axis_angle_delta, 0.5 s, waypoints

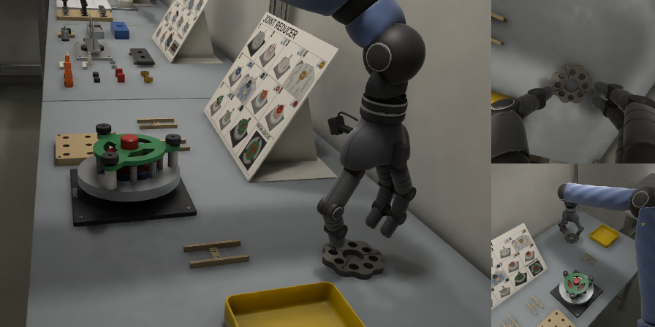R 695 -834 57, 2 1 -100, 100 0 2, 69, tips 0 -46 174, 15 45 176, -15 46 176. Base. Camera 140 -1259 450, 56 72 -41, 81 -58 8

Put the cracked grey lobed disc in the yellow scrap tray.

position: 0.1 -0.1 -2.8; thumb: 0.0 0.0 0.0; index: 0.0 0.0 0.0; middle: 0.0 -0.1 0.0
base: 0.0 0.0 0.0
